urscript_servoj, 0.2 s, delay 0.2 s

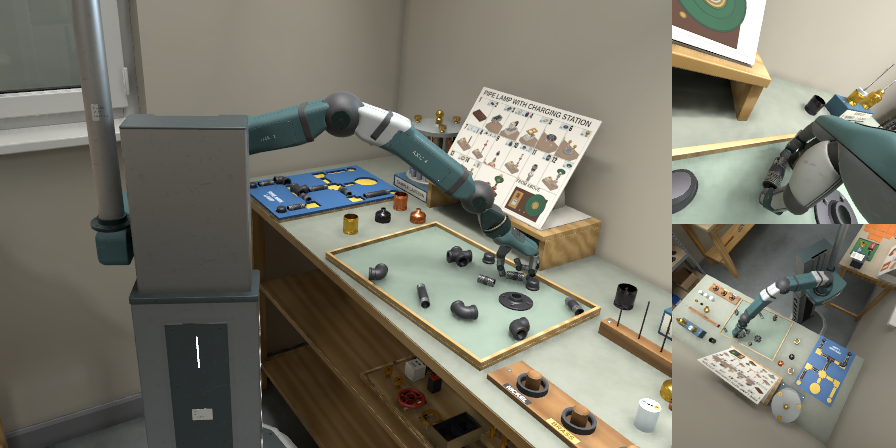R joints 99 64 62 17 15, -36 -748 27, 15 -6 -99, -36 -93 0, 30, tips 15 16 124, 15 77 125, 6 43 74. Torso joints 664. Base. Camera -1307 -174 743, 91 -10 -41, -9 -100 3
servoj([1.7291, 1.1115, 1.0742, 0.2925, 0.2681])
rq_move(176)
set_thumb([0.015, 0.016, 0.124])
set_index([0.015, 0.077, 0.125])
set_middle([0.006, 0.043, 0.074])
set_torso([0.664])
set_base([0.000, 0.000, 0.0000])

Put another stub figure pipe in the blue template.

rq_move(207)
set_thumb([0.016, 0.024, 0.124])
set_index([0.015, 0.069, 0.125])
set_base([0.000, 0.000, -0.0005])
